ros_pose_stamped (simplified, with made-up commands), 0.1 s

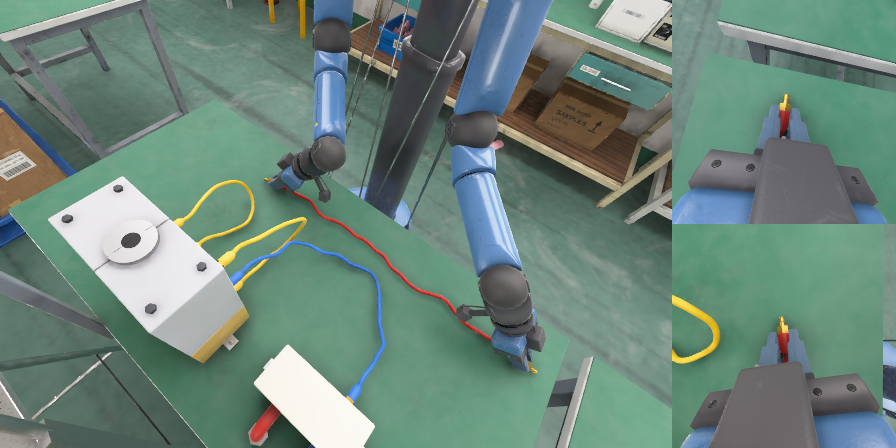R 421 -27 18, 26 -59 -77, -91 -41 0, 15. L 306 665 18, -11 63 -77, 98 18 0, 14. Base. Camera 706 451 663, -41 -36 -84, -74 66 8
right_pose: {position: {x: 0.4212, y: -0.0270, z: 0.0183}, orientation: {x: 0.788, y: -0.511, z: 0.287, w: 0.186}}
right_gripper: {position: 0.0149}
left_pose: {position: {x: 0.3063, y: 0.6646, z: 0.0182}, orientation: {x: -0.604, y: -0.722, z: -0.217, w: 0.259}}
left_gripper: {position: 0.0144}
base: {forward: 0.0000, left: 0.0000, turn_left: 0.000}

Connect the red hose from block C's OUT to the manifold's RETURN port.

right_pose: {position: {x: 0.4212, y: -0.0265, z: 0.0227}, orientation: {x: 0.789, y: -0.511, z: 0.287, w: 0.185}}
right_gripper: {position: 0.0000}
left_pose: {position: {x: 0.3066, y: 0.6637, z: 0.0223}, orientation: {x: -0.604, y: -0.722, z: -0.217, w: 0.259}}
left_gripper: {position: 0.0004}
base: {forward: 0.0000, left: -0.0001, turn_left: 0.000}
